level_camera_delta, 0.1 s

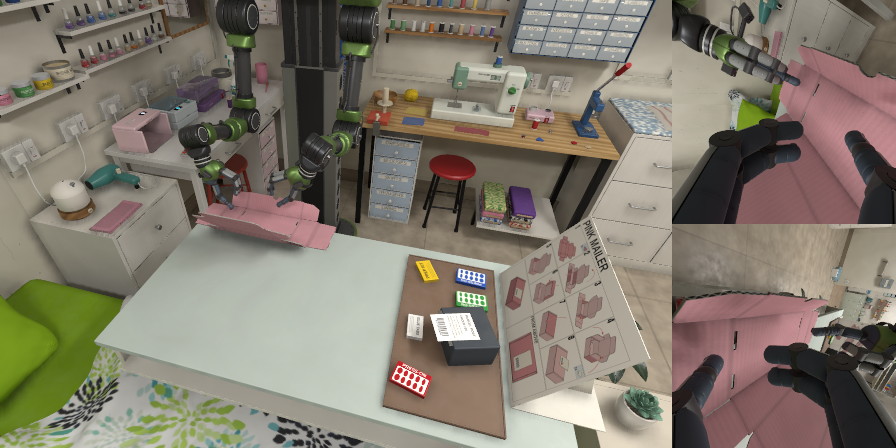R -327 760 1110, 80 55 -24, 58 -80 13, 44, tips 0 -70 145, 12 -8 133, -12 -8 133. L -211 714 1057, -88 46 8, 47 88 7, 45, tips 0 70 145, 12 8 133, -12 9 133. Base. Camera 1156, 1 63 78, 100 -2 0

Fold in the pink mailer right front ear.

R468500546484488488499t500500500i500500500m500500500 L494523470485522467499t500498500i500499500m500500499 B500500500
